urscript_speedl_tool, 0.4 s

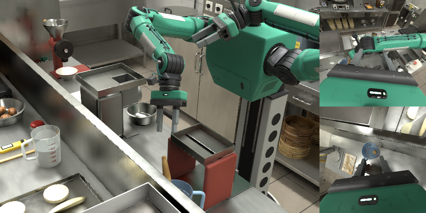R 40 651 1050, -4 84 -54, -88 23 42, 42. L 136 405 1199, -87 48 -13, -15 1 99, 60. Camera 967, 1 48 88, 100 -3 0

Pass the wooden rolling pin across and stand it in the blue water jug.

halt
